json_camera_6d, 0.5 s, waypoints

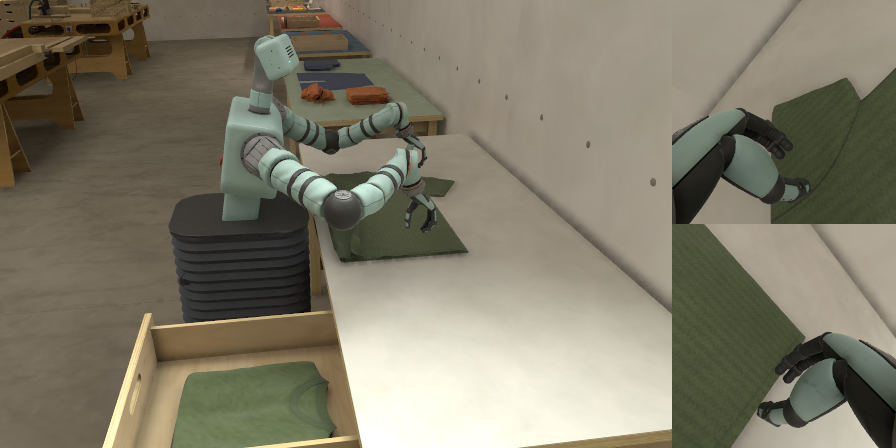R 229 6 1568, -26 88 40, 96 18 22, 34, tips 12 16 105, 18 63 106, 3 63 105. L 284 -221 2025, -14 90 42, -98 -7 -17, 34, tips 12 -16 105, 18 -63 106, 3 -63 105. Base. Camera 1594, -2 -90 -44
{"right": {"position": [0.229, 0.006, 1.568], "rotation": [-0.125, -0.440, 0.889, 0.958, 0.180, 0.224], "gripper": 0.034, "thumb": [0.012, 0.016, 0.105], "index": [0.018, 0.063, 0.106], "middle": [0.003, 0.063, 0.105]}, "left": {"position": [0.284, -0.221, 2.025], "rotation": [0.126, 0.438, -0.890, -0.982, -0.072, -0.175], "gripper": 0.034, "thumb": [0.012, -0.016, 0.105], "index": [0.018, -0.063, 0.106], "middle": [0.003, -0.063, 0.105]}, "base": [0.000, 0.000, 0.000]}

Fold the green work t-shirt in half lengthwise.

{"right": {"position": [0.344, 0.038, 1.594], "rotation": [-0.125, -0.437, 0.891, 0.992, -0.053, 0.113], "gripper": 0.031, "thumb": [0.012, 0.017, 0.105], "index": [0.018, 0.061, 0.106], "middle": [0.003, 0.061, 0.105]}, "left": {"position": [0.402, -0.191, 2.051], "rotation": [0.126, 0.438, -0.890, -0.992, 0.078, -0.103], "gripper": 0.031, "thumb": [0.013, -0.017, 0.105], "index": [0.018, -0.061, 0.106], "middle": [0.003, -0.062, 0.105]}, "base": [0.000, 0.000, 0.000]}
